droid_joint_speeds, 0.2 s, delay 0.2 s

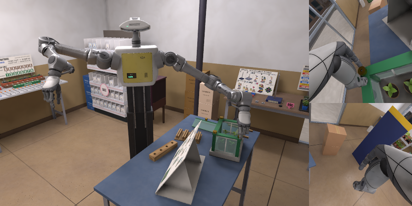R joints 51 109 -60 136 60 -54 72, 521 -453 440, 0 0 -100, 98 -21 0, 21, tips 14 24 134, 17 77 136, 7 47 80, -11 43 71. L joints 4 60 0 90 71 -60 -19, 550 607 184, -3 1 -100, -95 31 3, 18, tips 15 -27 134, 16 -75 136, 7 -47 77, -11 -44 70. Torso joints 897. Base. Camera 1613 0 851, -93 7 -37, 9 100 -2

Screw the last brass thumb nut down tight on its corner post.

[0.00, -0.01, 0.00, 0.00, -0.01, 0.00, 0.00, 0.80, 0.000, 0.000, 0.000, 0.000, 0.000, 0.000, 0.000, 0.000, 0.000, 0.000, 0.000, 0.000, 0.14, -0.55, 0.03, 0.17, -1.62, -0.78, 1.92, 0.83, 0.000, 0.000, 0.000, 0.000, 0.000, 0.000, 0.000, 0.000, 0.000, 0.000, 0.000, 0.000, 0.003, 0.000, 0.000, 0.00]
